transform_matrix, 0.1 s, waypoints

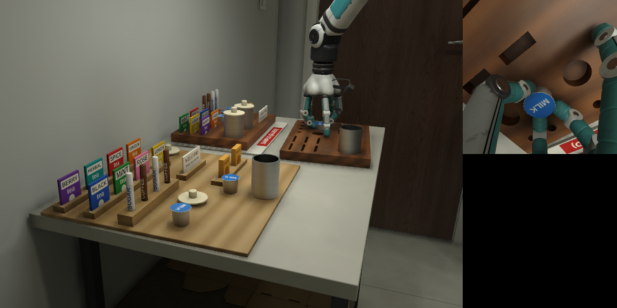R 517 -439 841, -2 -1 -100, 100 5 -2, 28, tips 0 -22 147, 89 -29 145, 13 17 146, -13 17 147, -89 -29 145. Base. Camera 329 819 1174, 33 -89 -33, -94 -35 1
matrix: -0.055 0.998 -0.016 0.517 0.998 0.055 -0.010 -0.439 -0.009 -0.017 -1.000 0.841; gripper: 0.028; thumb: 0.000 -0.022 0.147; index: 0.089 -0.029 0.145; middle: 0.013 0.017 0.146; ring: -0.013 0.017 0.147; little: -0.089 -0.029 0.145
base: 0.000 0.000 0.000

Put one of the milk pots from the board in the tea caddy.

gripper: 0.030; thumb: 0.000 -0.024 0.148; middle: 0.014 0.018 0.146; ring: -0.013 0.018 0.147
base: 0.000 0.000 0.001
